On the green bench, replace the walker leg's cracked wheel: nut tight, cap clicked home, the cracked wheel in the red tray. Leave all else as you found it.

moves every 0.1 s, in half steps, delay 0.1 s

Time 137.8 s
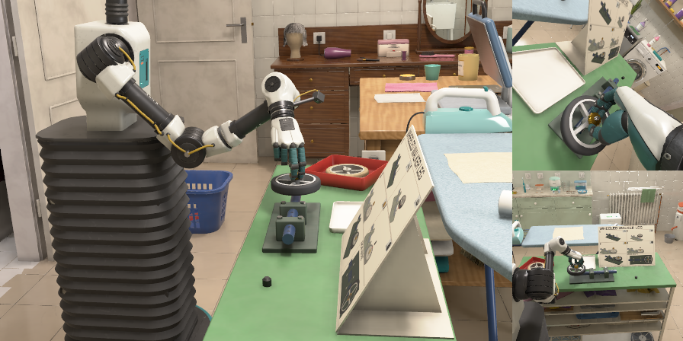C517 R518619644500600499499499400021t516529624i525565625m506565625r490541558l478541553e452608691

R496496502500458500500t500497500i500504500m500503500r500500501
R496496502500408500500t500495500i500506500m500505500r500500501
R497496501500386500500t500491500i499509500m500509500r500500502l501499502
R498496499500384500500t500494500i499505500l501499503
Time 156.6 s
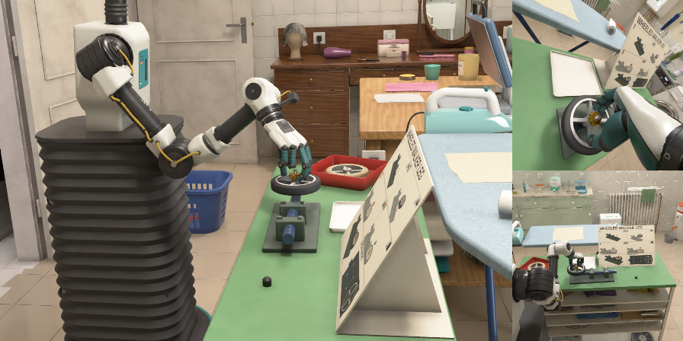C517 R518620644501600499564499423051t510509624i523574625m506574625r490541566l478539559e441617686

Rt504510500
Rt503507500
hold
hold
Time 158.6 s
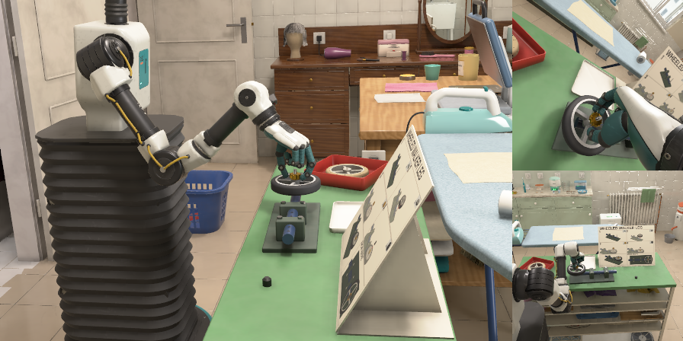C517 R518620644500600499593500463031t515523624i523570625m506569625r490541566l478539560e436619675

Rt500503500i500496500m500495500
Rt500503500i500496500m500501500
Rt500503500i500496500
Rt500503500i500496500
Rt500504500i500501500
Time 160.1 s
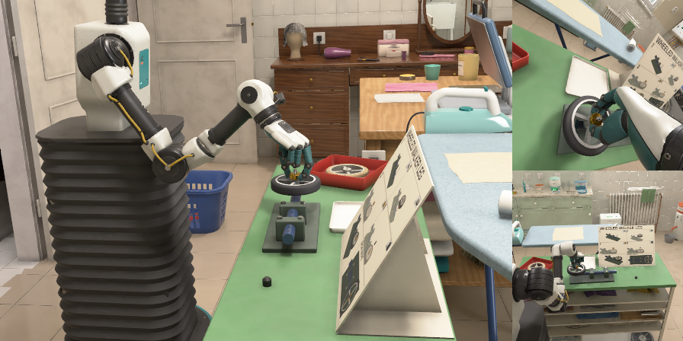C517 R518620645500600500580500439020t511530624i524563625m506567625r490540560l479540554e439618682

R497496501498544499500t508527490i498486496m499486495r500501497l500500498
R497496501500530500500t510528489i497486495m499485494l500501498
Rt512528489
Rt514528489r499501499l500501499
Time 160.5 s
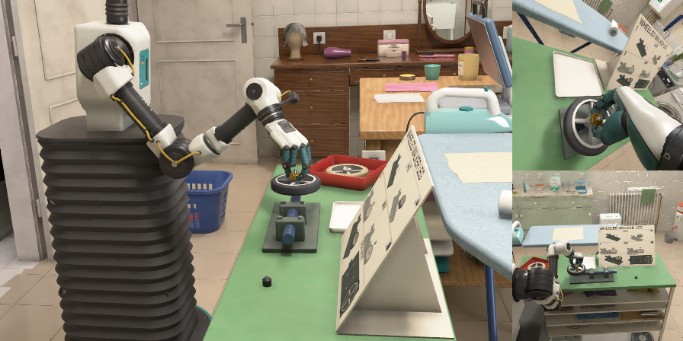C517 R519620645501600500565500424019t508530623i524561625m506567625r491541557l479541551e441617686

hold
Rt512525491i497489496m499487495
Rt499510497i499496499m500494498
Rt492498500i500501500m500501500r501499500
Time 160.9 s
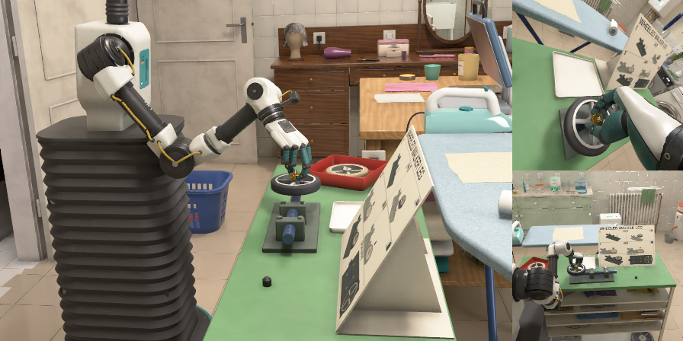C517 R519620645501600500565500424018t516531624i524561625m506567625r490542556l478542551e441617686

Rt493496500i500503500m500503500
Rt494495500i500505500m500504500
Rt499491500i500510500m500508500r500499502l500500502
Rt503493500i499510500m500504500r499499506l500499503
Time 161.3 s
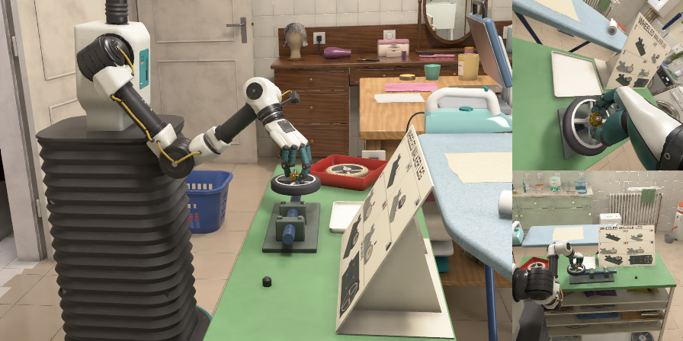C517 R518620644500600500564500424031t509525624i524568625m506573625r491541557l478542551e441617686

Rt504496500i499507500m500501500r499499505l501498506
R501496503t504499500i499501500m500498500
R499478502i500499500r500500502l500500503
R498458499t502503501i500497500m500496500r500501504l500499503
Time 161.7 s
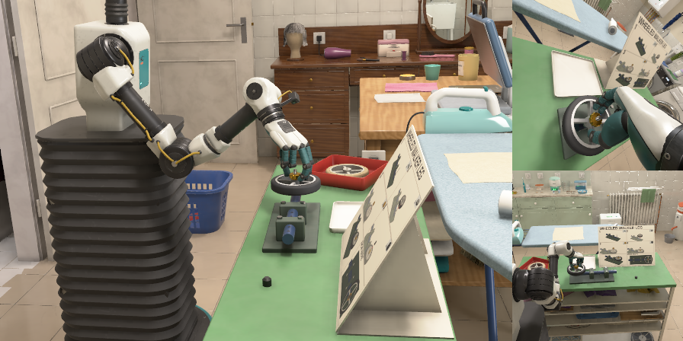C517 R518618644500600500565500424038t514520624i523574625m506574625r490540562l479540557e442616686

R492448474t501505500i500498500m500497499
R485456444t501501500i500498500m500497500
R481472416t501507499i500496500m500496499
R477486399t500500501i500498500m500499500
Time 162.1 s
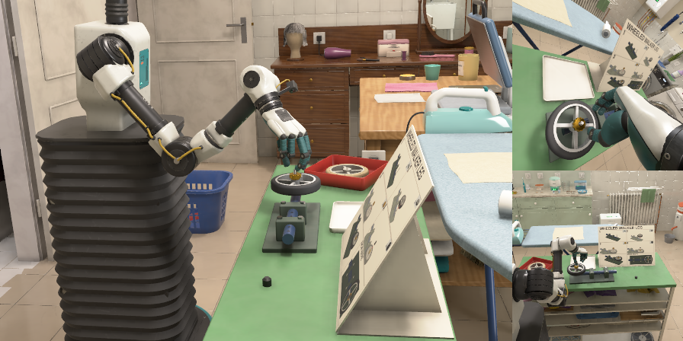C517 R517611636500600500565500424032t515523624i524571625m506570625r490540566l479539559e444614679

R474494393t500507499i500497499m500497499r500500499
R474494393t500497500i500501500m500502500r500500501
R474494396
R476494397m500502501r500500501
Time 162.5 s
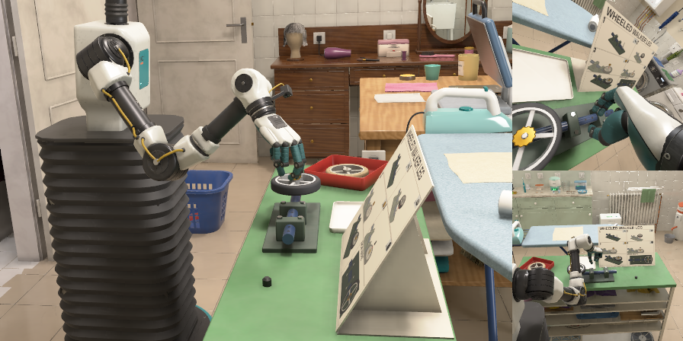C517 R511610610500600500565500424029t515525624i524570625m506570625r490540566l479539559e434609650

R477496395
R475496394
R474496393
R475494394
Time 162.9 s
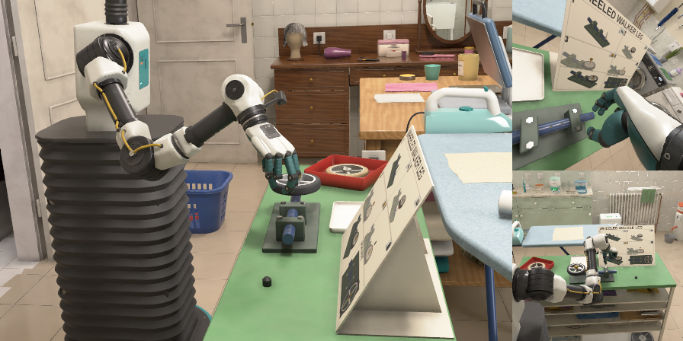C517 R506610586500600500565501424032t515523624i524570625m506570625r490540566l479539559e425600633

R476494397498498499500
R474494396
R475496394
R477498395
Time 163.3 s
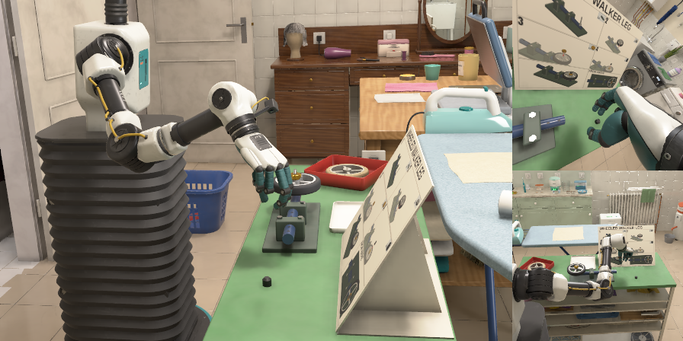C517 R501610563500600501566501425032t515523624i524570625m506570625r490540566l479539559e423591624

R478518405
R481544419
R487574448
R494588480
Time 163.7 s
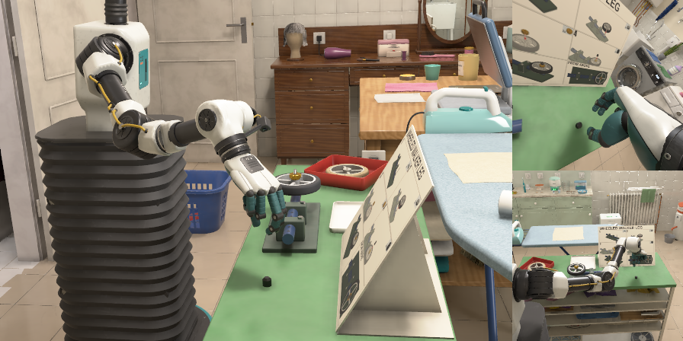C517 R497619545500600501565501424032t515523624i524570625m506570625r490540566l479539559e429584623

R498582499
R500556504
R500528504
R499508506
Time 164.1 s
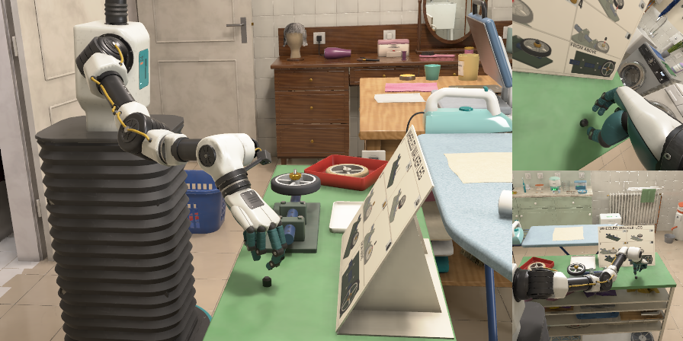C517 R497632544500600500565500424032t515523624i524570625m506570625r490540566l479539559e430587626

hold
hold
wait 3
R497494505
hold
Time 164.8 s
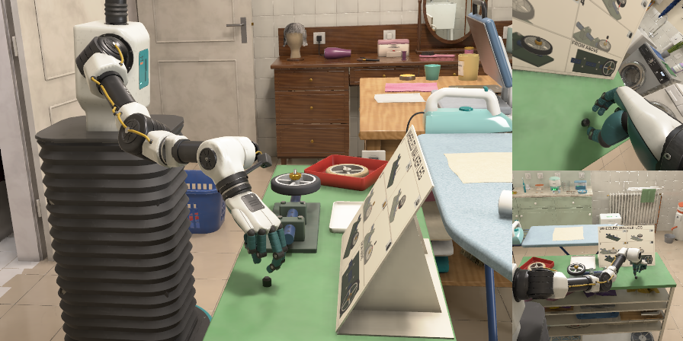C517 R497633545500600500566500424032t515523624i524570625m506570625r490540566l479539559e430587626

hold
hold
R498508503
R498522503
R497530505
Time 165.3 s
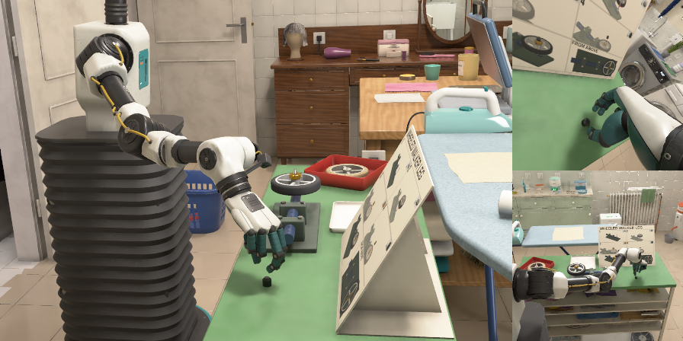C517 R497635545500600500566500424032t515523624i524570625m506570625r490540566l479539559e431587626

R498526503
R497524505
R497518505
R495508504
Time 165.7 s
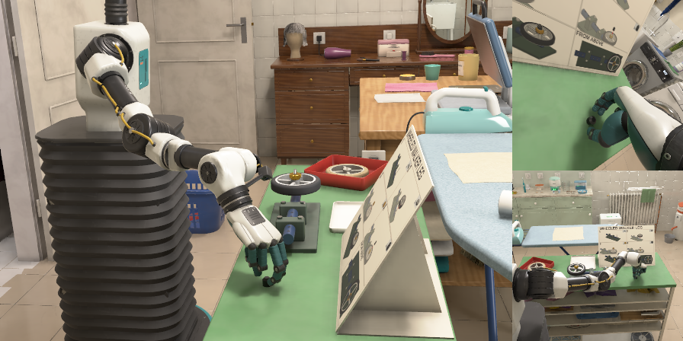C517 R497641545500600500566500424032t515523624i524570625m506570625r490540566l479539559e433587627

hold
hold
Rt500505500i500496500m500495500
hold
R497496505i500495500m500495500
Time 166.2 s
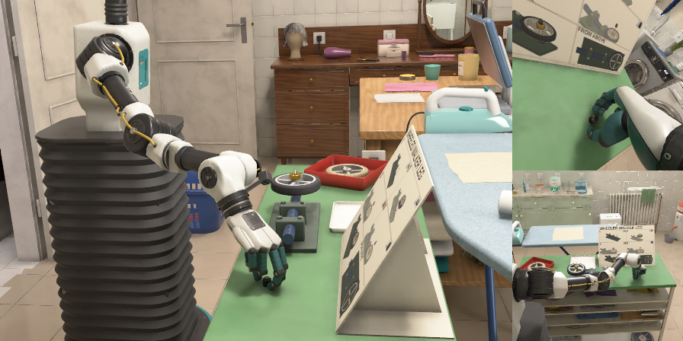C517 R497642545500600500566500424030t515524624i524569625m506569625r490540566l479539559e433587627

Rt500503500i500495500m500495500
Rt500503500i500495500m500495500
Ri500495500m500495500
Rt499503500i500495500m500495500
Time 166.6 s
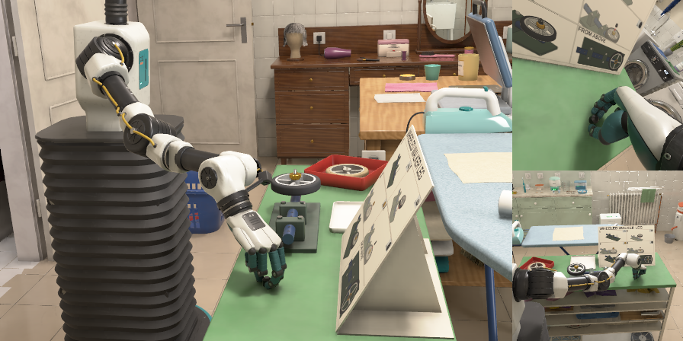C517 R497642545500600500566500424017t516530624i524562625m506561625r490540566l479539559e433587628

Rt499503500i500495500m500495500
Rt500499500i500495500m500494500
Rt500502499i500499499m500498499
Rt501510497i499497498m500497497r500500498l500501499
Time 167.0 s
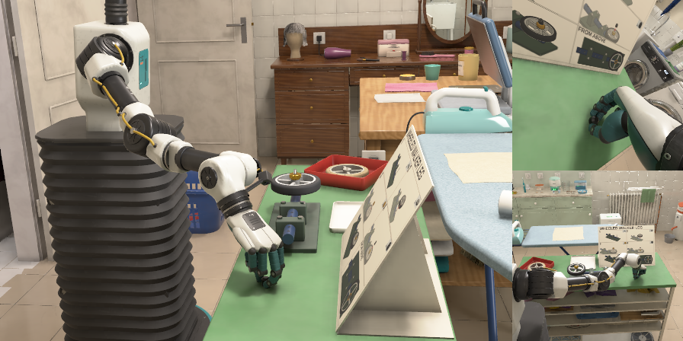C517 R497642545500600500566500424012t515529625i524557626m506556626r490540566l479539559e433587628

Rt502518495i499495498m500495497r500500497l501500497
Rt502518495i499493498m499493497r500500497l501500497
Rt501516495r500500497l501501497
Ri498491497m499491496r500500497l501500498
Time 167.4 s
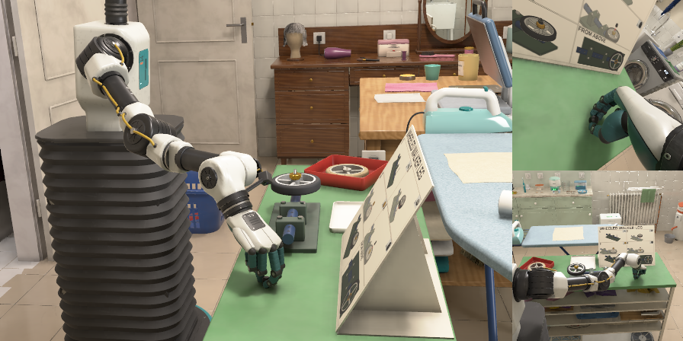C517 R497642545500600500566500424009t516533624i524558626m506557625r490540563l479539556e433587628

Rr500500497l500500498
Rr500500497l500500498
R495492504
R496474502m500492496r500501497l500501498
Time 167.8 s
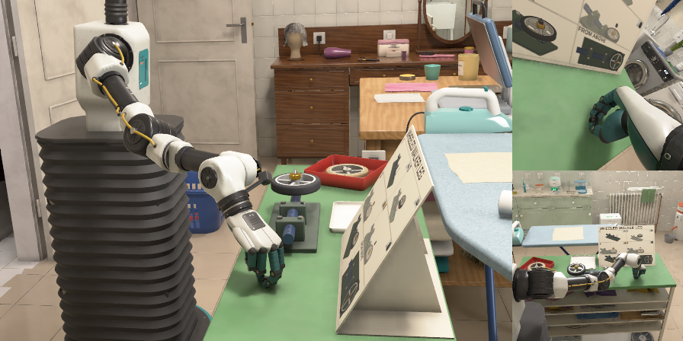C517 R497642545500600500566500424009t515533624i524558625m506556625r490540560l479540554e433588627

R498452503
R497424505500498500500
R496404507500496500500i498491497r500501498l500501499
R497388510500496500500
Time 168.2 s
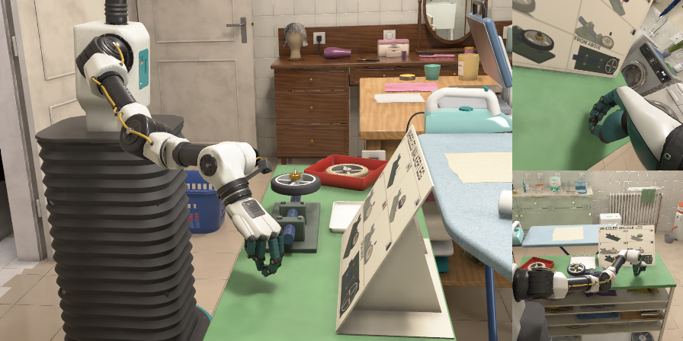C517 R497634545500600500566500425009t515533624i524558625m506556625r490541558l479540552e430587626

R502388520500496500500
R508408549500494500500r499501499
R514436581500494500500
R518468602502494501500
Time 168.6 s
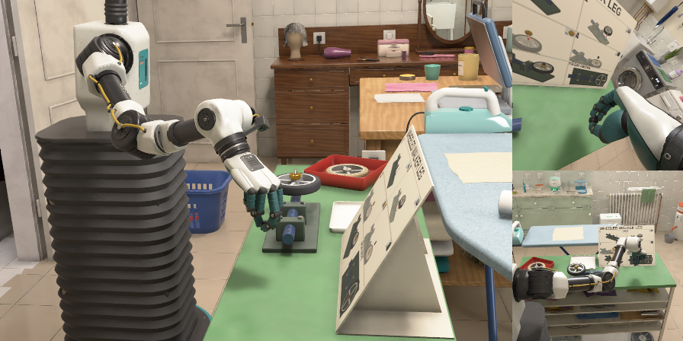C517 R498611552500600499569499428009t515533624i524558626m506556625r490542556l478541551e424587622

R521488611503496499500
R523498617503496499500
R522500614502496501500
R521500616502494501500
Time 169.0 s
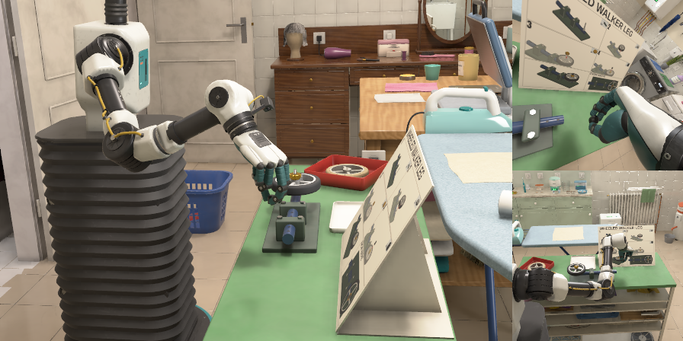C517 R503608575500600499571499430009t515533624i524558626m506556625r490542556l478541551e421596627

R522498614
R524498615501496498500
R524498615500494500500
R522500614502494501500
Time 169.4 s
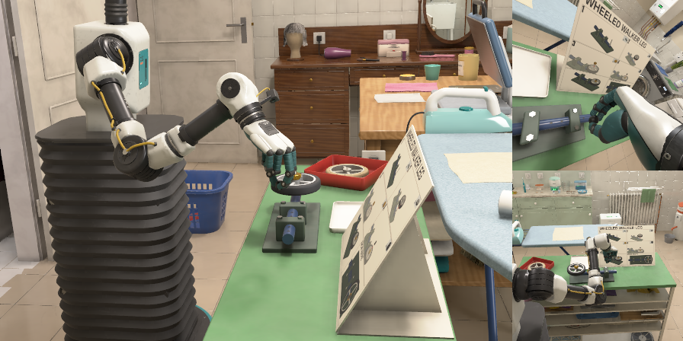C517 R508608596501600499573499432009t515533624i524558626m506556625r490542556l478541551e425603635

R524498615502494501500
R522496614
R522496614500496500500
R521498611500496500500
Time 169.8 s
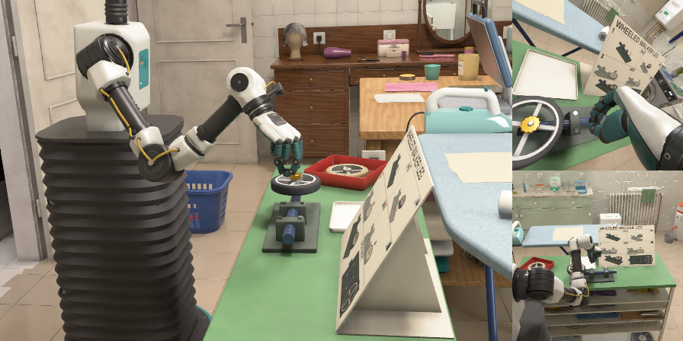C517 R513608623501600500576499435009t515533624i524558626m506556625r490542556l478541551e438613661

R519496603500496500500
R516496582502496501500t500516495m500493497r500501500
R509498555
R504498528499498502500
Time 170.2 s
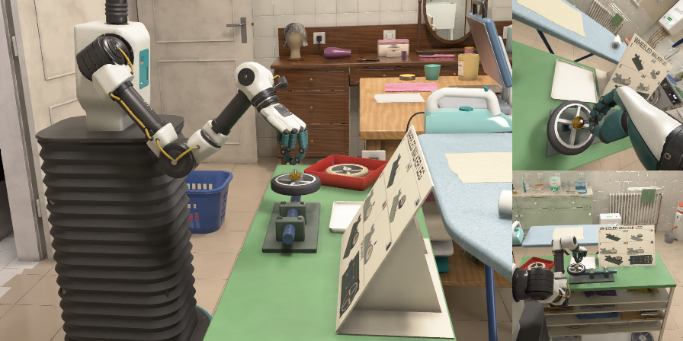C517 R517608642501600500577500437009t515533624i524558626m507556625r490543556l478541551e444614680

hold
hold
hold
hold
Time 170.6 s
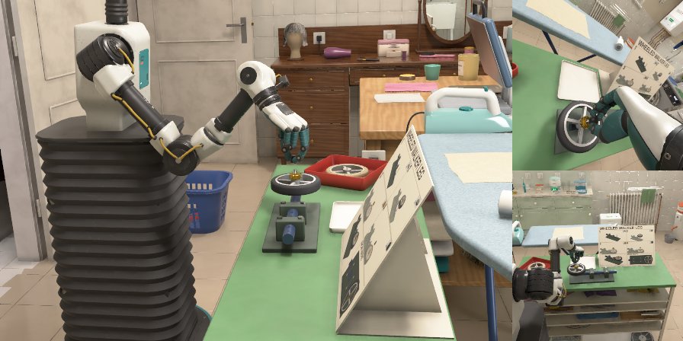C517 R518609644500600499578500437009t515533624i524558625m507557625r490543556l478541551e445614681

hold
R499498502
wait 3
R500508500499500497500
R501518498499500495500
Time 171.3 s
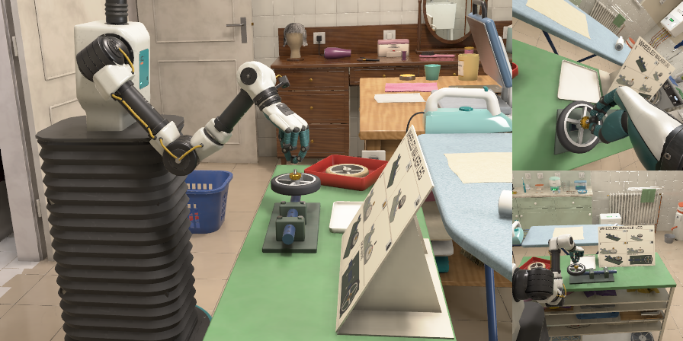C517 R518609644500600499578500437009t515533624i524558625m507557625r490543556l478541551e444614681

R499518497
R498512499499500497500
R499510502
R499508502t502516495
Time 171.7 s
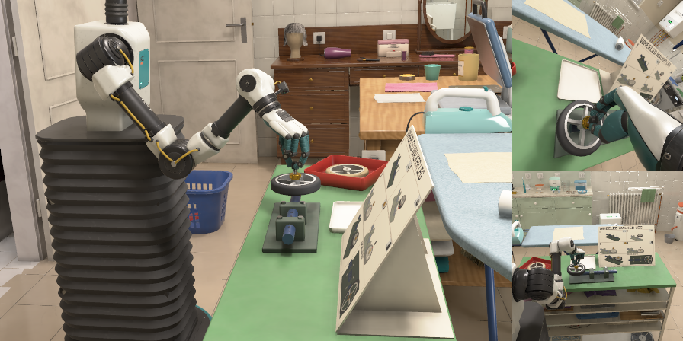C517 R518613643503600499578497437009t515533624i524558625m507557625r490543556l478541551e441617681

hold
R499498502
hold
hold
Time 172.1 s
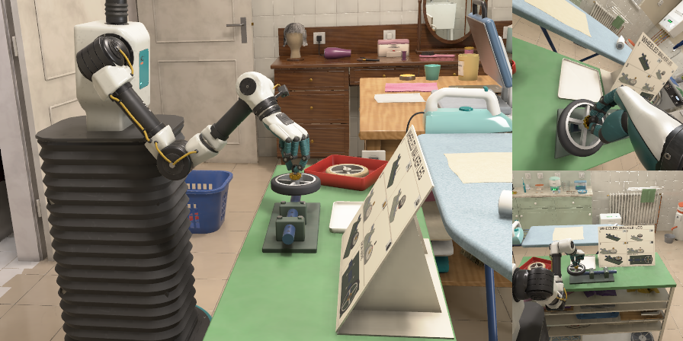C517 R518614643503600499578497437009t515532624i524558625m507557625r490543556l478541551e441617681

R498500503t503524491i498487495m499489494
R499504502t504526490i497486494m498488494
R499506502t504527489i497485494m498487494
R499510502
R499512502t504527489m500490495
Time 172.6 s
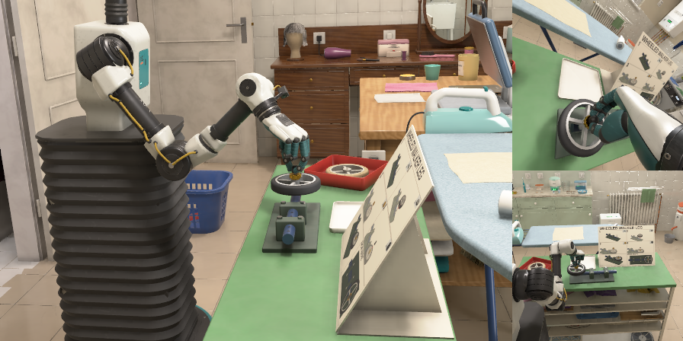C517 R518615643503600499578497437007t514533624i524557625m505554624r490543556l478541551e440617681

R499514502t505527489i496485494m501492496
R501512503
hold
hold
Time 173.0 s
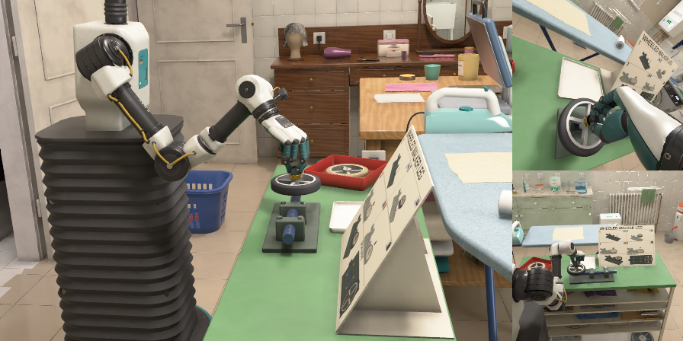C517 R518616643503600499578497437005t514534624i524557625m506552623r490543556l478541551e439618681

R501504505
R501498505i496484493m499494497
R502494504
R501490503
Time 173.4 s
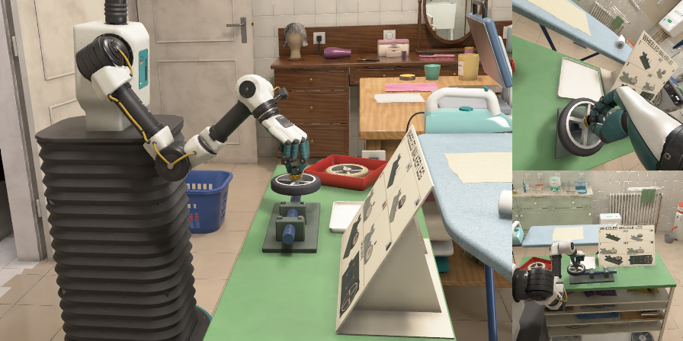C517 R518616643503600499578497437006t514534624i523557625m506552624r490543556l478541551e440617681

R501490503
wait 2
R501494503t503514496i499491497m500497499
R501496503t500499500i500499500m500499500
Rt500498500i500502500m500502500
Rt500496500i499504500m500504500
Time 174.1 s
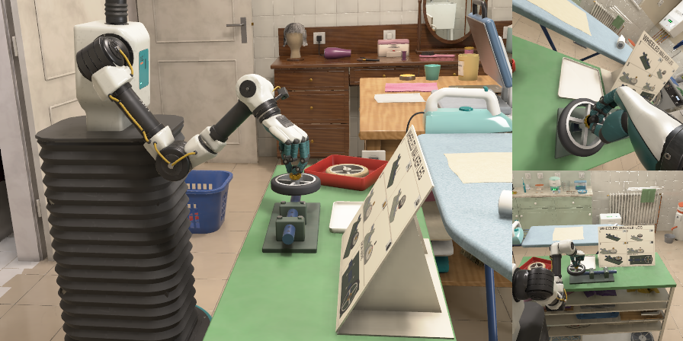C517 R518616643503600499578497437008t513532624i524558626m505553624r490543556l478541551e440617681

Rt501491500i500511500m500515500r500499502l500499502
R500496504t501489500i500512500m500519501r500500504l500499504
Rt501495500i500508499m501515500r500499504l500499503
Ri500502500m501505501r500497504l501499505
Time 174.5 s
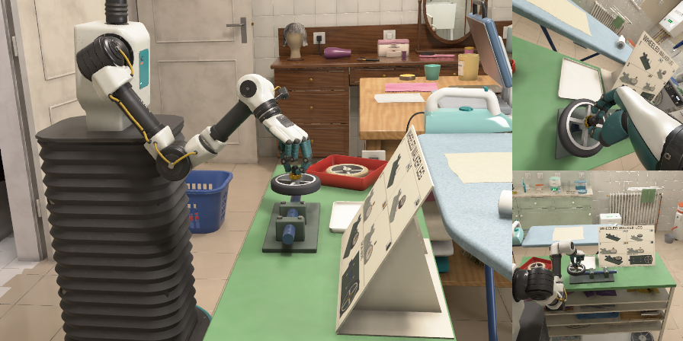C517 R518616643503600499578497437028t514524624i524567626m505566625r490542558l478540553e440617681

Rt501502500m501499500r500498504
R497494501t501494500i500507500m500505500r500499505l501499504
R499478502t501490500i500510500m500509500l500500502
R499458502501500503500t500495500i500506500m500505500
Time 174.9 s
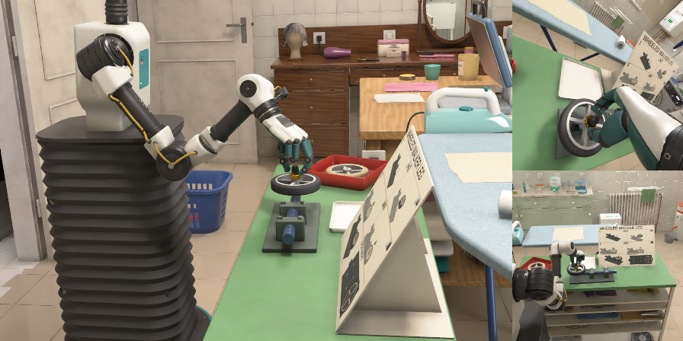C517 R518616643503600499578497437034t515522624i524571625m507572625r490540564l479539558e440617681

R498434503502500504500t500488500i500512500m500512500
R498422503
R499432502
R499450502499500502500
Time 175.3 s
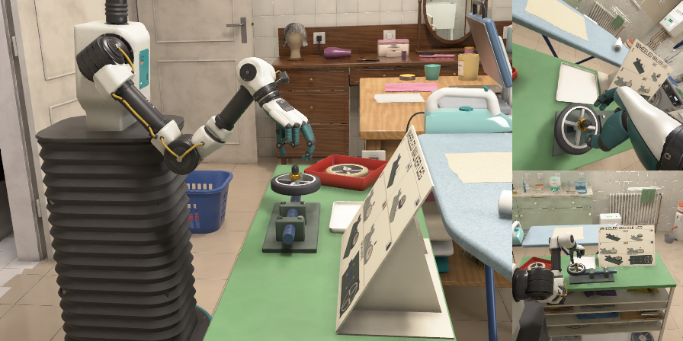C517 R518602643501600500578499437064t515507624i524587625m506587625r490540566l478539559e449610679

R499474502
R498490503
hold
hold
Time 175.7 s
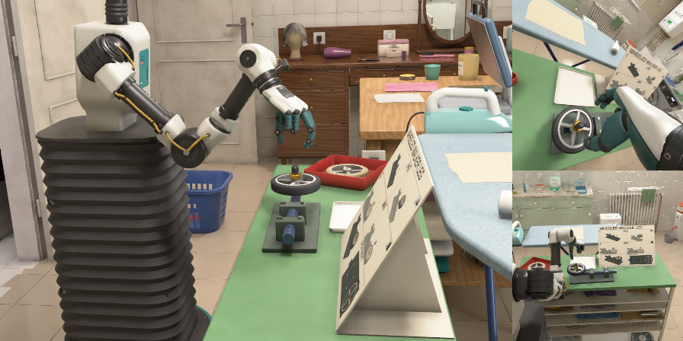C517 R518598643500600500578500437067t515506624i524588625m506588625r490540566l478539559e451608679

hold
hold
hold
hold
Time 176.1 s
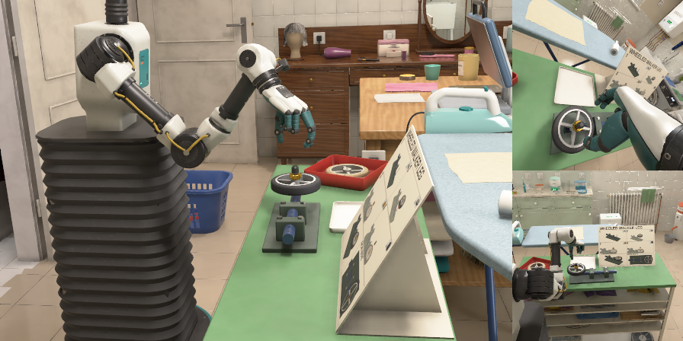C517 R518598643500600500578500437067t515506624i524588625m506588625r490540566l478539559e451608679

hold
hold
hold
hold
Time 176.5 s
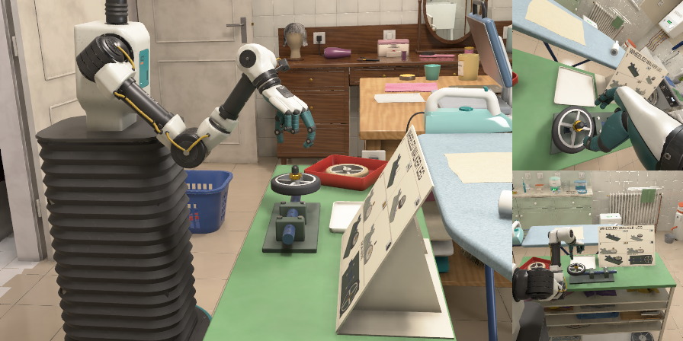C517 R518598643500600500578500437067t515506624i524588625m506588625r490540566l478539559e451608679

done
